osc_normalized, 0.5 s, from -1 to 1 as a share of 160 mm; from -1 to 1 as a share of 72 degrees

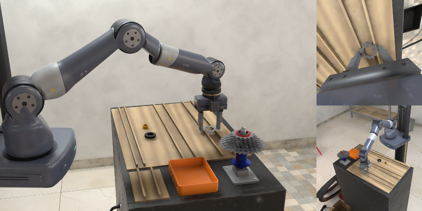R 642 259 29, -1 -1 -100, 97 24 -1, 57. Base. Camera 508 -1065 624, -4 93 -36, 100 4 -1

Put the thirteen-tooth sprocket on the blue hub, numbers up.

[0.044, -0.183, 0.353, 0.000, 0.000, 0.000, 0.14, 0.000, 0.000, 0.000]
